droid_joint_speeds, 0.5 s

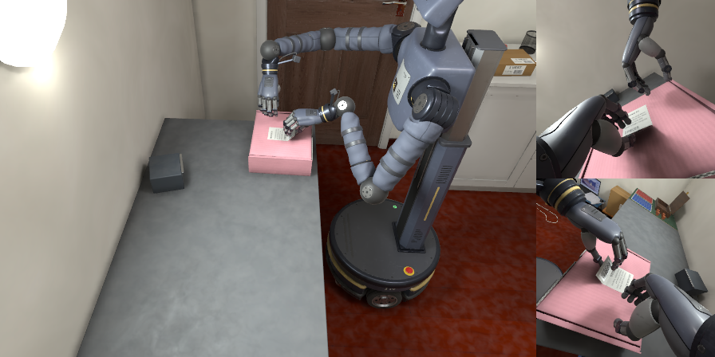R joints 73 30 -68 81 96 -79 -33, 550 -77 933, -14 -9 -99, 13 99 -11, 39, tips 15 20 124, 21 74 125, 4 74 125, -13 75 122, -28 77 109. L joints 21 13 -52 127 -24 -90 54, 483 21 908, 43 -8 -90, -90 -7 -42, 18, tips 15 -31 124, 21 -63 125, 4 -63 125, -13 -64 122, -27 -66 109. Torso joints 664. Base. Camera 518 1270 1879, 3 -71 -70, -100 -5 1

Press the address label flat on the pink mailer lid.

[-0.02, -0.12, -0.03, 0.00, -0.07, 0.05, 0.10, 0.59, 0.000, 0.000, 0.000, 0.000, 0.000, 0.000, 0.000, 0.000, 0.000, 0.000, 0.000, 0.000, 0.000, 0.000, 0.000, 0.00, 0.00, 0.00, 0.00, 0.00, 0.00, 0.00, 0.80, 0.002, 0.002, 0.000, 0.000, 0.000, 0.000, 0.000, 0.000, 0.000, 0.000, 0.000, 0.000, 0.000, 0.000, 0.000, 0.000, 0.000, 0.000, 0.000]
